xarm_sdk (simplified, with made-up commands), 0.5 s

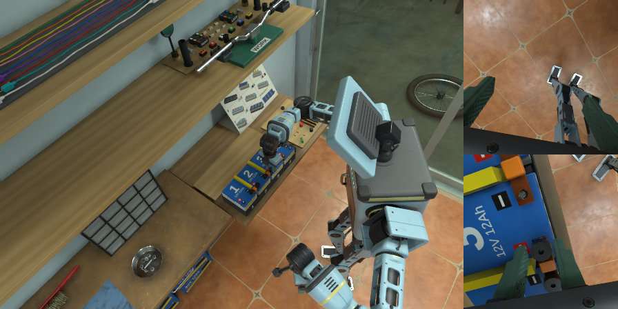R 435 -183 127, 0 1 -100, -78 62 0, 30. L 312 381 229, 0 0 -100, 15 -99 0, 104. Base. Camera 357 728 1474, 17 -59 -79, -98 -10 -14
right.set_servo_cartesian([435.0, -183.4, 127.4, 179.8, 0.3, -128.4])
right.set_gripper_position(235)
left.set_servo_cartesian([312.3, 380.8, 229.2, 180.0, 0.0, 8.9])
left.set_gripper_position(803)
base.move(0.0, 0.0, 0.0)

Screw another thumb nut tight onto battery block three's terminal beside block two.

right.set_servo_cartesian([435.2, -183.3, 128.1, 180.0, 0.2, -63.0])
left.set_servo_cartesian([312.5, 380.8, 229.3, 180.0, -0.1, 8.8])
base.move(0.1, 0.0, 0.0)
